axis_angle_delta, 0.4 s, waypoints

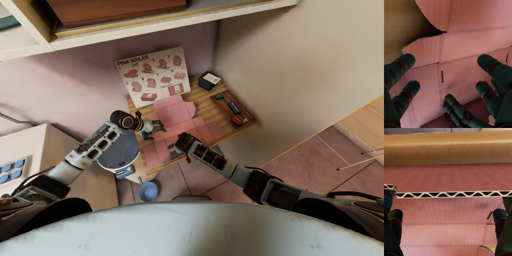R 418 62 882, 34 15 -93, -40 92 0, 112, tips 19 -67 131, 19 66 131, -19 66 131, -19 -67 131. L 477 193 946, 27 -38 -88, 31 -84 45, 69, tips 19 41 131, 19 -45 131, -19 -44 131, -19 44 131. Base. Head 0 58. Camera 120 1 1556, 53 0 -85, 0 -100 0

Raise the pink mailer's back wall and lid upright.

right position: 0.0 -0.2 -0.8; rotation: -0.43 0.90 0.05 10.0; thumb: 0.1 0.2 0.1; index: 0.0 0.0 0.0; middle: 0.0 0.0 0.0; ring: 0.0 0.1 0.0
left position: 6.1 5.4 -0.8; rotation: -0.72 -0.69 -0.06 22.8; gripper: 4.7; thumb: 0.0 -1.0 0.0; index: 0.0 1.2 0.0; middle: 0.0 1.2 0.0; ring: 0.0 -1.2 0.0
base: 0.0 0.0 0.0
